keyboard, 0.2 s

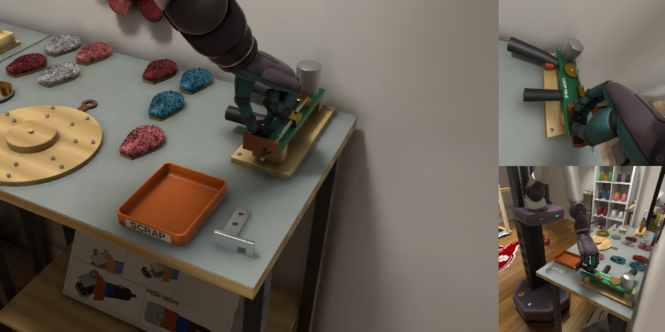R 37 443 701, 0 100 -1, 87 0 49, 17, tips 15 31 124, 24 63 125, 5 62 125, -10 43 56, -22 42 51. Base. Camera 519, 2 60 80, 100 -4 0

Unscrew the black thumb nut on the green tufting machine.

> d1 r1 q16 x14 thumb -1 -5 4 index 0 3 2 middle 0 3 2
